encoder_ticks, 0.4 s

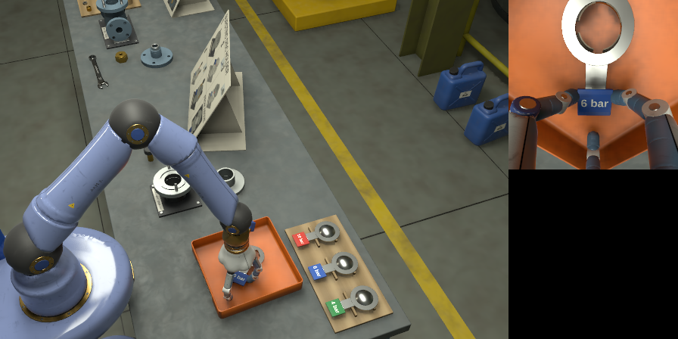R joints -14 44 -22 113 32 30 40, 480 -27 22, -1 0 -100, 33 -94 0, 59, tips 0 -27 146, 24 19 148, -47 27 146. Torso joints 562. Base. Camera 284 -742 1222, 22 65 -73, 95 -32 0
1886,2549,1799,3332,2408,2384,2505,59,0,-27,146,24,19,148,-47,27,146,562,0,0,2048

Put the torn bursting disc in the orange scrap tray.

1887,2548,1799,3334,2409,2382,2504,77,0,-39,146,34,24,148,-59,34,146,562,0,0,2048
